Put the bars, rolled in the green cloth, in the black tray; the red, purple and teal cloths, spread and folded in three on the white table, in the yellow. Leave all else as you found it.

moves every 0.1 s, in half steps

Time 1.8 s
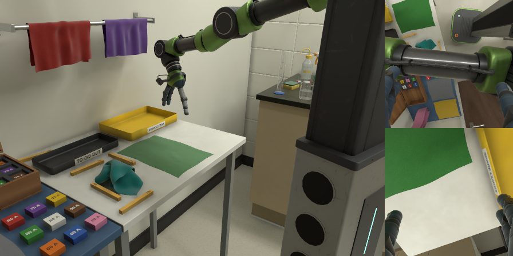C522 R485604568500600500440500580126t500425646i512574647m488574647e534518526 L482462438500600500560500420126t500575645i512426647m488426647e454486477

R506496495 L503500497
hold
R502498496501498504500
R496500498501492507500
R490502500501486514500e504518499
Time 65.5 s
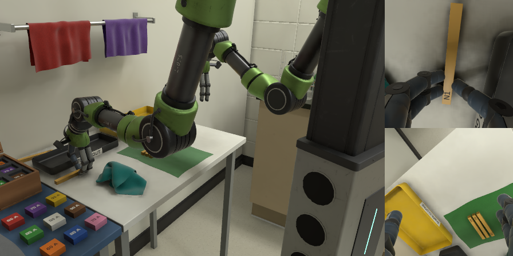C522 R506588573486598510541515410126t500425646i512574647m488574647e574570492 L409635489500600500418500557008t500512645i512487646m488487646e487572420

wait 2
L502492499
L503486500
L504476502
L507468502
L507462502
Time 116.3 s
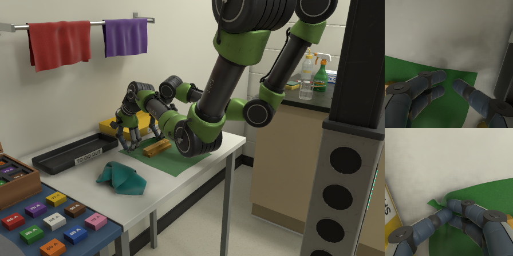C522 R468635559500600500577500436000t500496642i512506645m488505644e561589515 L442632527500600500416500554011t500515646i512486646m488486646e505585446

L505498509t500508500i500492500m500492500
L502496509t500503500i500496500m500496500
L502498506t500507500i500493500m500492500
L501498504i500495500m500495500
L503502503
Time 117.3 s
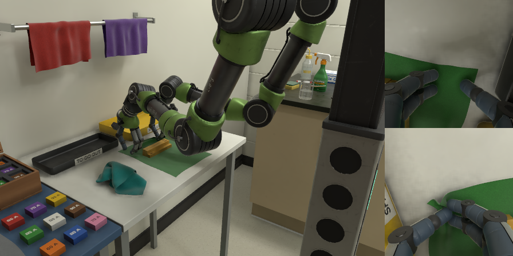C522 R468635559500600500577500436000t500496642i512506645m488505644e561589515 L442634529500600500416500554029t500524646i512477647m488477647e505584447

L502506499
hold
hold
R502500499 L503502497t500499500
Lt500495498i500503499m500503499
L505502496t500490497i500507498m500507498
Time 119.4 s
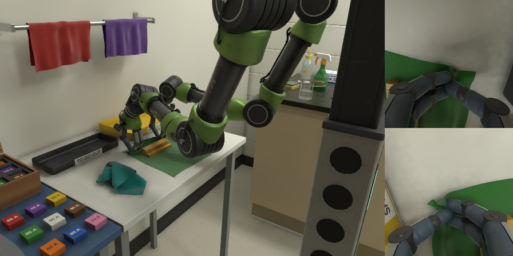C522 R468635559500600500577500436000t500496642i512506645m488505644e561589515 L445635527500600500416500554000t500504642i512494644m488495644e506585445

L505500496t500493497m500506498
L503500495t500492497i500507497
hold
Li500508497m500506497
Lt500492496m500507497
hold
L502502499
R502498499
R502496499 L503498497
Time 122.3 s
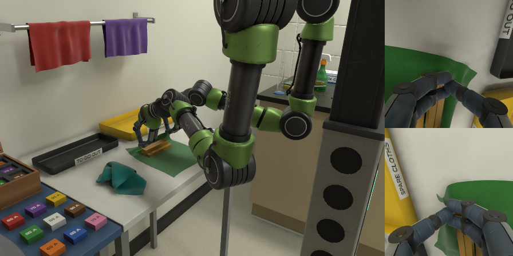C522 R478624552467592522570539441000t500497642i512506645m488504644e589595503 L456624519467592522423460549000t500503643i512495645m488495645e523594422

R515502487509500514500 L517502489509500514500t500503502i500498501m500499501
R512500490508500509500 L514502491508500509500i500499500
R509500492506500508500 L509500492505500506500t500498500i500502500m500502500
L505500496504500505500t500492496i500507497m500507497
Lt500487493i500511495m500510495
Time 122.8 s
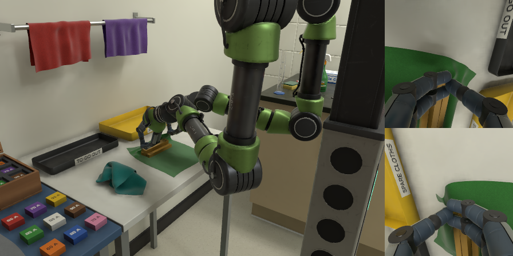C522 R480624551461588526568547443000t500497642i512506645m488504644e595594501 L458624518461588526425453547000t500503643i512495645m488496645e526594416

Lt500490495i500508496m500508496
Lt500498499i500502499m500502499
Lt500502502i500499501m500499501
Li500499501
Lt500501501
L500498500499500498500t500501500
L499498506497500497500t500504500i500498500m500498500
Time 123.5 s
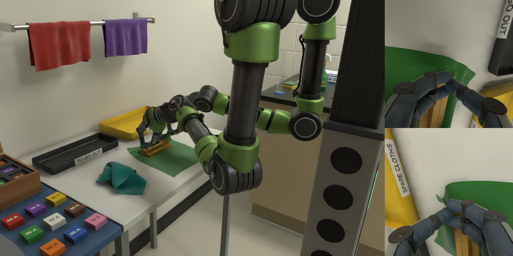C522 R480624551461588527568547443000t500497642i512506645m488504644e596594500 L458624518461588526425453547000t500504644i512494646m488495646e526594416

L495498512495500491500t500509501i500493501m500493501
L491498520491500486500t500510502i500492501m500492501
L486498530486500480500t500509501i500492501m500492501
L484496537483500476500t500506500i500494500m500494500
L482496541481500474500t500506500i500493500m500493500
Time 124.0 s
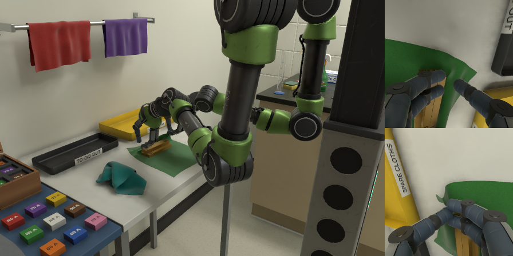C522 R480624551461588527568547443000t500497642i512506645m488504644e596594500 L456624523471594520421465550012t500516646i512486647m488486647e521593426

L480494542480500472500t500505500
L480494542482500471500t500506500i500494500m500493500
L479494541482500471500
L481496536483500473500t500506500i500494500m500494500
L486496530484500477500
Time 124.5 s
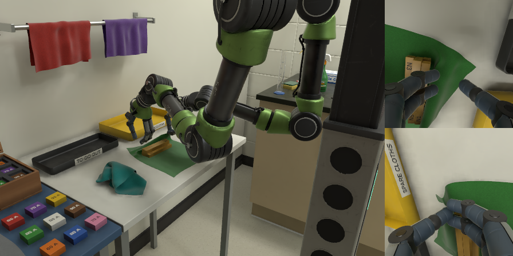C522 R480624551461588527568547443000t500497642i512506645m488504644e596594500 L451624532492600505416490553028t500523645i512478647m488478647e510587444

L489500524486500480500t500504500i500496500m500496500
L491506518489500483500
L493516514491500486500t500502500i500498500m500498500
L495526512493500488500i500498500
L496534511493500488500t500502500i500498500m500498500
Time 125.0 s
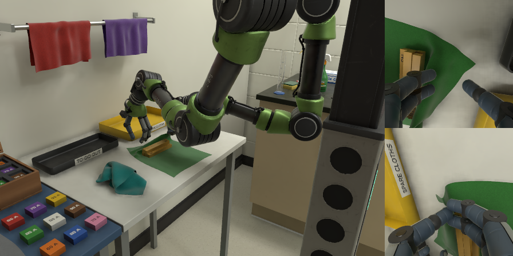C522 R480624551461588527568547443000t500497642i512506645m488504644e596594500 L450626536505600496416506554036t500528646i512474647m488474647e504581454

L498538510494500489500i500498500
L496534508494500492500t500502500i500498500m500498500
L498528504496500495500
L498516501
hold
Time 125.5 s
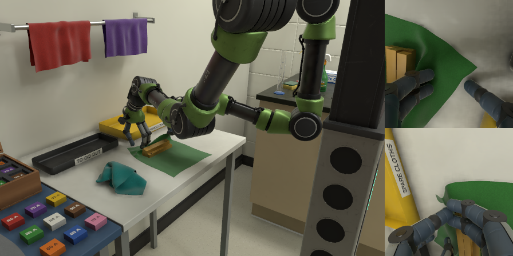C522 R480624551461588526568547443000t500497642i512506645m488504644e596594500 L449633538511599492416513553041t500530645i512472647m488472647e501577458

L502502499
hold
L502502499499500498500t500501500
hold
hold
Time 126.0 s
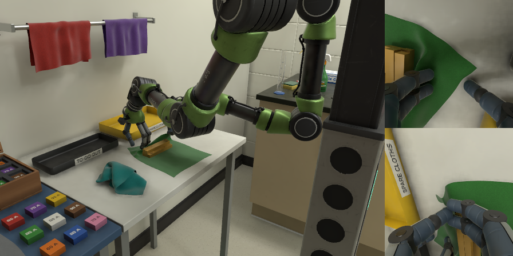C522 R480624551461588527568547443000t500497642i512506645m488504644e596594500 L449634538511599492416513553040t500529645i512471647m488472647e501577458

hold
L503502497503500503500t500501501i500501500
L505504496506500508500m500501500
L506504495509502511500t500497500i500503499m500504499
L506504495510502512500t500493499i500506499m500507499
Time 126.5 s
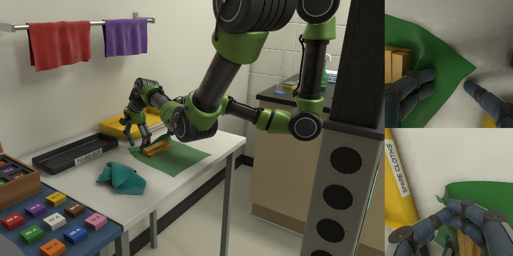C522 R480624551461588526568547443000t500497642i512506645m488504644e596594500 L449634538506600496416508554038t500528645i512473646m488473647e503579456

L506504495507500512500t500489497i500509498m500509498
L505504496507500512500m500508498
L505502496t500502501i500499501m500498501
L505500496504500505500t500504502i500498501m500498501
Lt500505503i500497502m500496502
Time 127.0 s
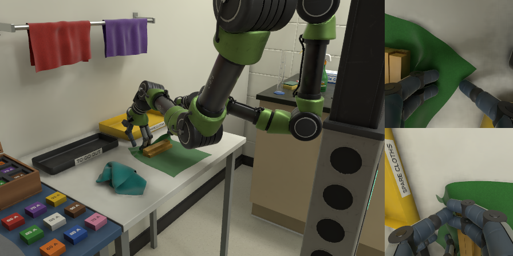C522 R480624551461588526568547443000t500497642i512506645m488504644e596594500 L450635538500600500416500554028t500523645i512478646m488478646e506582452

L505500496t500502501m500499501
Lt500497499i500502500m500502500
L505502496t500492498i500505499m500506499
L503502495t500488496i500508498m500509498
L503500495t500499501i500501501m500501501
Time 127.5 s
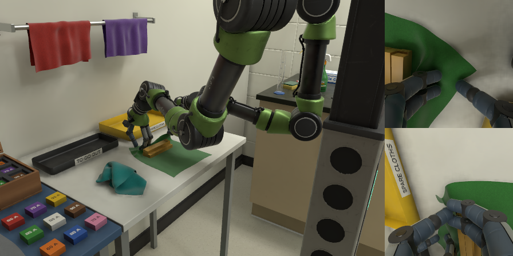C522 R480624551461588526568547443000t500497642i512506645m488504644e596594500 L450635537500600500416500554015t500516643i512483645m488484645e506583452

L503500495t500499500i500501500m500501500
Lt500497499i500504499m500503499
L505500496t500491497i500507498m500507498
Lt500491497i500508498m500507498
L503498497t500490496i500508497m500508497
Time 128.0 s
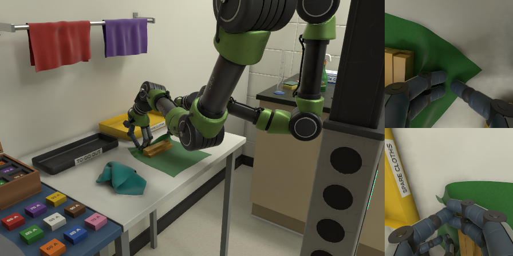C522 R480624551461588526568547443000t500497642i512506645m488504644e596594500 L451635537500600500416500554002t500509641i512490644m488490644e507583451

L503498497i500507498m500507498
L505498496t500509504i500494503m500494503
L505498496
Lt500507504i500495503m500495503
L505498496t500501502
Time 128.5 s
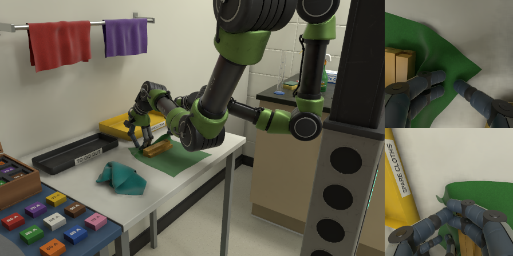C522 R480624551461588526568547443000t500497642i512506645m488504644e596594500 L452635536500600500416500554010t500515644i512487646m488487646e507583451

Lt500497499i500502499m500502499
L505500496t500490496i500508497m500508497
Lt500499500i500501500m500501500
L503498497t500492497i500506498m500506498
L505498496t500486493i500511495m500511495
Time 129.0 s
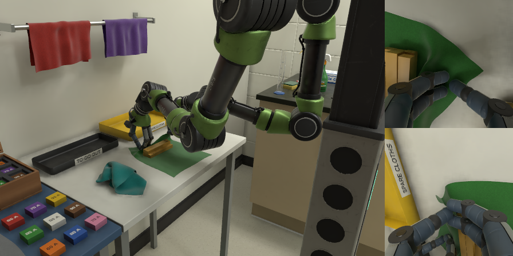C522 R480624551461588526568547443000t500497642i512506645m488504644e596594500 L452635536500600500416500554000t500507642i512493644m488493644e507584450

Lt500480489i500515493m500516493
L503500495t500504504i500498503m500498503
Lt500506506i500497504m500497504
Lt500505505i500498503m500498503
L503498497t500500502i500502501m500502501
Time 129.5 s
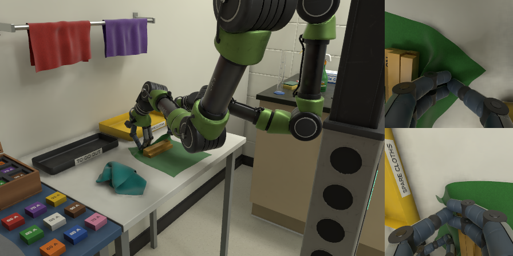C522 R480624551461588526568547443000t500497642i512506645m488504644e596594500 L453635536500600500416500554000t500507645i512494646m488495646e508584450

Lt500497501i500503501m500503501
Lt500496501i500504501m500504501
Lt500495500i500504500m500504500
Lt500491496i500507497m500507497
Lt500481489i500516492m500515492
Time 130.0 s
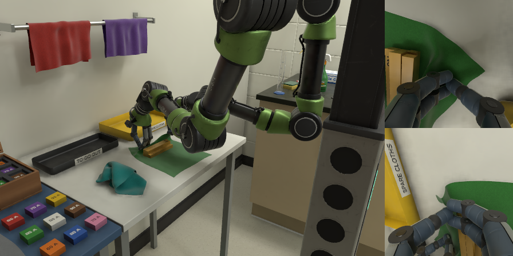C522 R480624551461588526568547443000t500497642i512506645m488504644e596594500 L453634536500600500416500554000t500504646i512497647m488497647e508584450

Lt500473482i500522487m500522487
Li500521488m500521488
Lt500476484m500520489
Lt500477485
hold
L502496499t500479487i500516491m500517491
L502488499t500491494i500506496m500507496
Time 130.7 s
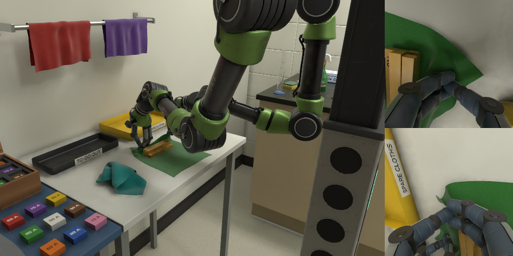C522 R480624551461588526568547443000t500497642i512506645m488504644e596594500 L453634536500600500416500554000t500502644i512499646m488499646e508584449

L502476499t500505500i500494500m500494500
L502462499t500511501i500489501m500489501
L502458499i500491501m500491501
L502462499t500510501i500491501m500491501
L503474497t500507500i500493500m500493500
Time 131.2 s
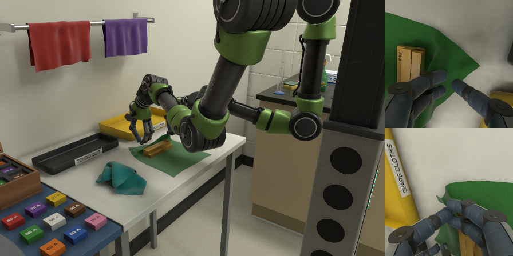C522 R480624551461588526568547443000t500497642i512506645m488504644e596594500 L453627536500600500416500554008t500513645i512488647m488488647e508584450

L507486496t500506500i500494500m500494500
L512494493t500507500i500493500m500493500
Rm500494498 L518498490500502500500i500494500m500494500
L524498485t500507500i500493500m500493500
Ri500492497 L527498483500504500500
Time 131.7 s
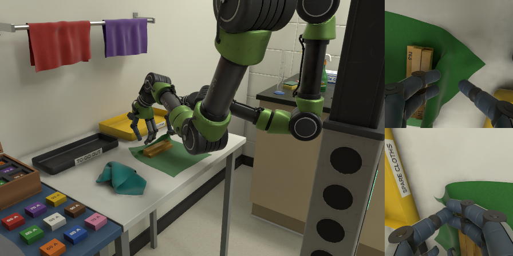C522 R480624551461588526568547443000t500497642i512505645m488503644e596594500 L456626534500600500416500555026t500523645i512479646m488479647e509585448

L530498480500504500500t500506500i500493500m500493500
Rm500494497 L532500479i500495500
Rt500508497i500493497 L533500481500504500500t500506500i500493500m500493500
Rm500493497 L532498482
Rt500497504i500500502m500500502 L529498482500504500500t500506500i500494500m500494500
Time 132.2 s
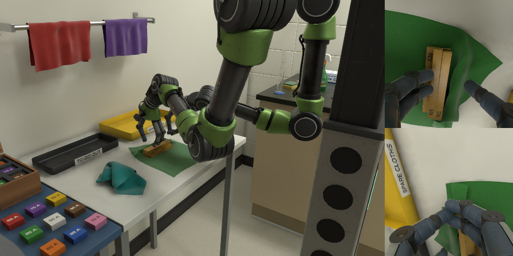C522 R480624551461588526568547443000t500497642i512504644m488503644e596594500 L463626530499600500418499557042t500530645i512471647m488471647e513588443

Rt500496503i500503502m500503502 L527498483
Rt500501500i500498500m500499500 L521500485t500506500i500494500m500494500
Rt500509495i500491496m500492496 L517500489500502500500
Rt500504498i500495498m500495498
Rt500499501i500499500m500499500 L505500496
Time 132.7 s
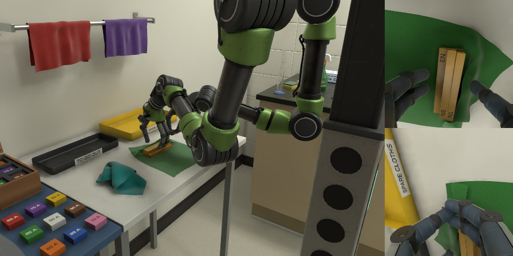C522 R480624551461588526568547443000t500496644i512504646m488504645e596594500 L467626528499600500419499558054t500536645i512465647m488465647e515589440

Rt500499501
hold
R500500500499500498500 L500498497
R500500500496500495500 L499498496i500501500m500501500
R498500501493500488500t500499500i500500499m500501500 L496496493
R498502504489498483500t500497501i500503500m500503500 L495498491i500501500
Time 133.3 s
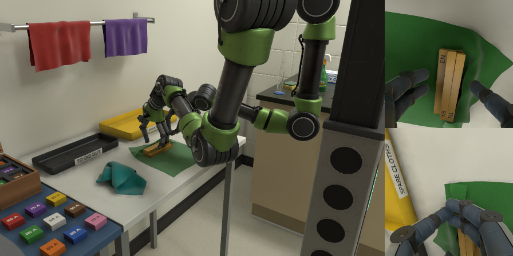C522 R480624551465591524569542442000t500495644i512504646m488505646e594595501 L466626527499600500419500558054t500537645i512465647m488465647e515589440

R494504508485498479500t500493501i500506500m500506500 L494496489t500499500
R495508509481498474500t500495501i500505501m500505501 L494496487t500500501
R492508509482500471500t500494501i500506501m500505501 L493496485t500496500i500503500m500503500
R495508509482500471500m500504500 L493496485t500498500i500501500m500501500
R494508508483498473500t500497500i500504500m500503500 L494498487t500497500i500503500m500503500
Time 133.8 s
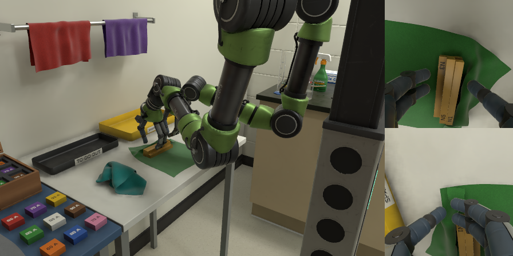C522 R479627553483598511576520438007t500487646i512512647m488511646e582594505 L464626525500600500419500558050t500534645i512467647m488467647e515590438

R495508507484498474500t500497500m500503500 L495498488t500499500i500501500m500501500
R497510505485498479500i500502500 L497498490t500501500
R498512504489500483500 L496496493t500501500
R498514501491500489500
R498516501495500491500
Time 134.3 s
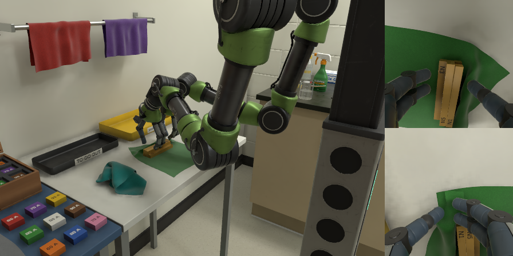C522 R479630554497600502578503438012t500485646i512514647m488514647e572593509 L464626523500600500419500558050t500534645i512467647m488467647e515590437

R498520501
R500522500497500497500
R500520500
R502514499499500498500
R502508499
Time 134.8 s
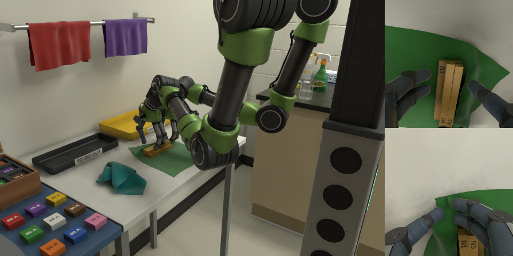C522 R478634554500600500578500438012t500485646i512514647m488513646e571592510 L464625523500600500419500558050t500534645i512467647m488467647e515590437

hold
hold
R500500497503500503500
R502500499506500508500i500501500m500501500
R502498499509500514500
R502498499512500518500
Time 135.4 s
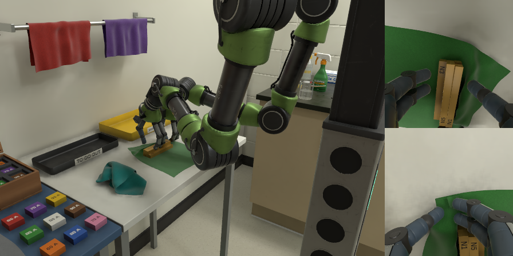C522 R478634554496600503578505438012t500485646i512514646m488514646e573593509 L463625523500600500419500558050t500534645i512467647m488467647e515590437

R500498500512500518500
R498498501511500517500
R497500503509500514500
R495500504i500501501
R492500506505500506500
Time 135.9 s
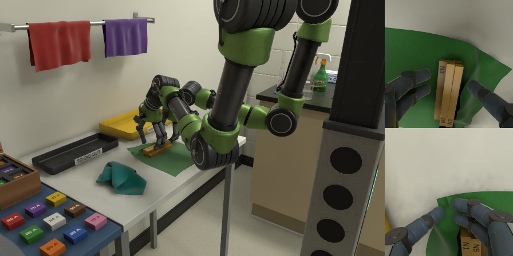C522 R477634555485598510577518439012t500485646i512514646m488514646e579594507 L464625523500600500419500558050t500534645i512467647m488467647e515590437

R489500509504500505500
R486500511504500505500
R483500511
R482500512503500503500
R480500514503500503500i500502501
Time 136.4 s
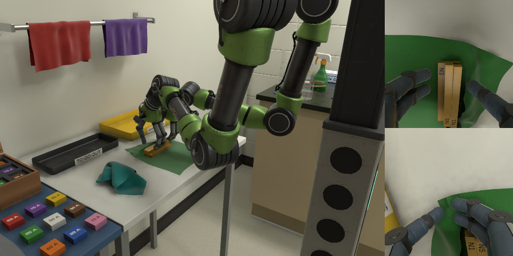C522 R474633558483598512576521439012t500485646i512514646m488514646e577593508 L464625523500600500419500558050t500534645i512467647m488467647e515590437

R480502516503500503500
R479502515503500503500
R477500516501500504500
R477500516501500504500
R480502516
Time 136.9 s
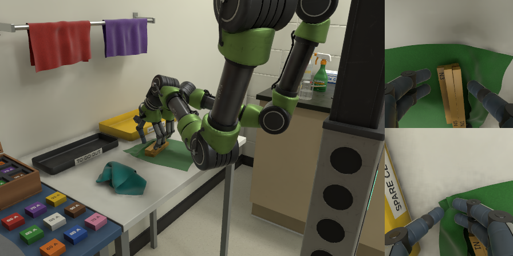C522 R469633561480597513576524439012t500485646i512513646m488514646e573593510 L464625523500600500419500558050t500534645i512467647m488467647e515590437

R480502516503500503500
R481502515i500503501
R483502511
R485502510
R489500509501500502500
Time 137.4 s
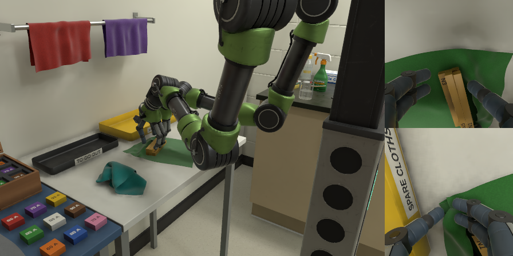C522 R465633564479597514576525440012t500485646i512514646m488514646e569592511 L464625523500600500419500558050t500534645i512467647m488467647e515590437

R491502508
hold
hold
R500502500m500499501
Ri500503502
hold
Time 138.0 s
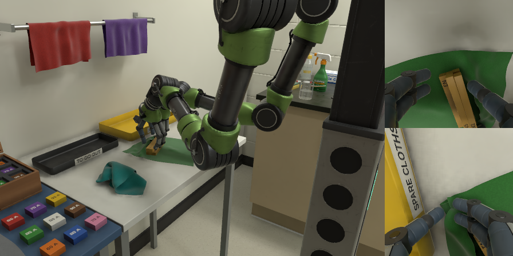C522 R464633565479597515575526440012t500485646i512514646m488514647e568591512 L464625523500600500419500558050t500534645i512467647m488467647e515590437

hold
R503498500i500504502m500501500 L500496497t500499500m500501500
R503494500499500498500t500499500 L500492497t500496499i500503499m500503499
R503486500497500497500i500505501m500502499 L499486496t500497500i500502500m500502500
R503478500496500495500 L499482496t500497500i500503500m500503500
R504470499495500494500t500499500 L499478493
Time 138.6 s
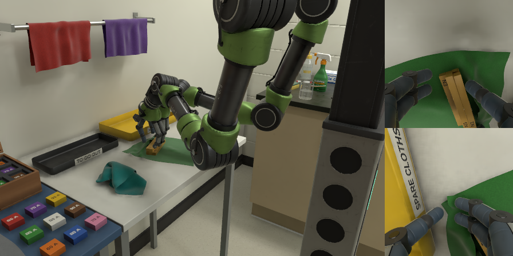C522 R464632565480597513576524439015t500484646i512518648m488515646e567591512 L463624523500600500419500558044t500531645i512469646m488470646e515590437

R506468498495500494500i500499499m500501500 L501476494t500497500i500502500m500502500
R506468498496500493500i500498499 L499476496t500498500i500502500
R507470499495500491500t500499500m500501500 L499480496t500497500i500502500m500502500
R513472500495500491500 L502486496500498500500i500503500m500503500
R523472499492500491500 L506488498500496500500t500498500i500502500m500502500
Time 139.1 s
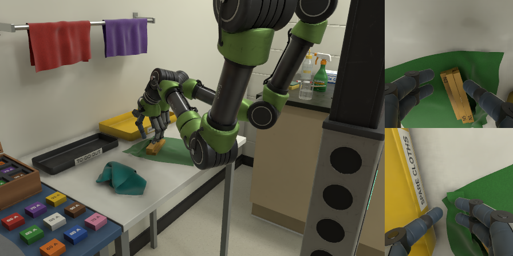C522 R465625565486599510577517439016t500483646i512517647m488516646e564590514 L463619522500600500419500558038t500528645i512472646m488472647e515590438

R537472498492500491500 L510490500500490500500t500495499i500504499m500504499
R550472501493500488500t500499500i500501500m500501501 L512490498500486500500t500496500i500504500m500505500
R560474500493500488500 L514492499500484500500t500499500i500501500m500501500
R564474502491500486500m500501500 L516492497500484500500t500498500i500502500m500502500
R562476501491500489500 L517494499500484500500t500498500i500502500m500502500
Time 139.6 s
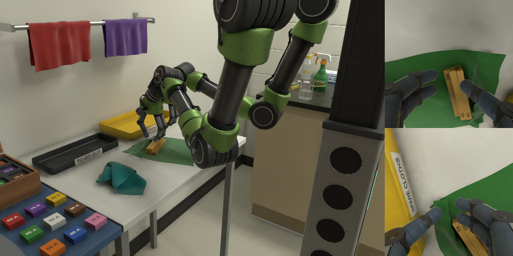C522 R476620566494600504578507438018t500482646i512517647m488517647e567591514 L465618522500600500413500550031t500524645i512476646m488476646e515590439

R558480502493500488500t500499500m500501500 L514494499500484500500t500496500i500504500m500504500
R544486500495500491500m500501500 L512496498500486500500m500504500
R531488500496500493500 L509496498500490500500t500497500i500504500m500504500
R517492499 Lt500499500i500500501m500501500
R509496498 Lt500496499i500503499m500503499
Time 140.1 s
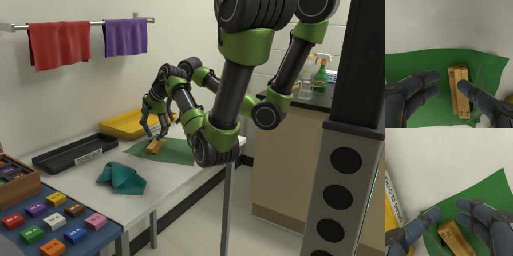C522 R485617566500600500578500438020t500481646i512518647m488518647e569591514 L467617522500600500409500542022t500520645i512480646m488481646e516589439

Lt500500501i500501500m500501500
Lt500497499i500503499m500503499
Lt500501500i500500501m500500501
Lt500500501i500501501 B499500500
Lt500499500i500501500m500500501 B491500500
Lt500495499i500503499m500503499 B476500500
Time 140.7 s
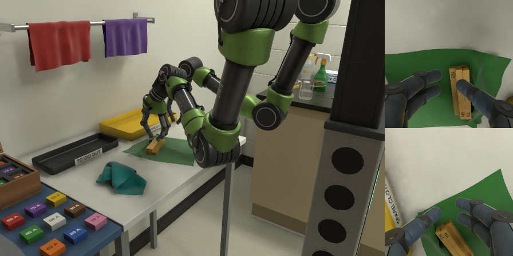C522 R486617565501600500578499438020t500481646i512518647m488518647e570591514 L469617521500600500409500542019t500518645i512482646m488482647e517589439

Lt500501500i500501500m500501500 B461500500
Lm500499500 B452500500
Lt500503501i500499501 B453500500
Li500499500m500499500 B462500500
B478500500
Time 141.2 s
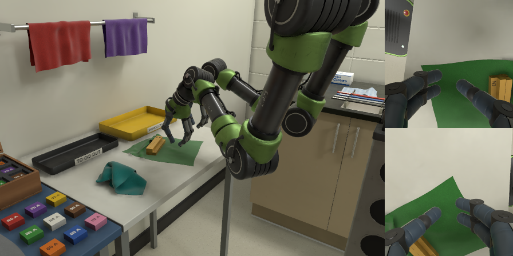C522 R507615551500600501578501438020t500481646i512518647m488518647e588591501 L489616507499600501409499542020t500519645i512482647m488482646e535589426

hold
hold
hold
hold
hold
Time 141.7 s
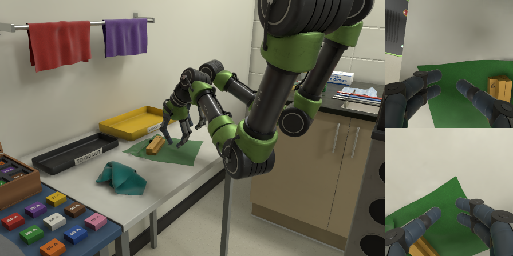C522 R505617552501600500578499438020t500481646i512518647m488518647e589591501 L487617508500600500409500542020t500519645i512482646m488482646e536589426

hold
hold
hold
hold
hold
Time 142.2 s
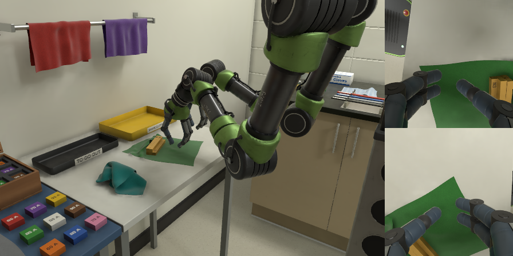C522 R505617552500600500578500438020t500481646i512518647m488518647e589591500 L488617508500600500409500542020t500519645i512482646m488482646e536589425

hold
hold
R500502497 L504502499500498500500
R496506498500502500500 L505508503500496500500
R492516496500504500500 L509516508500492500500
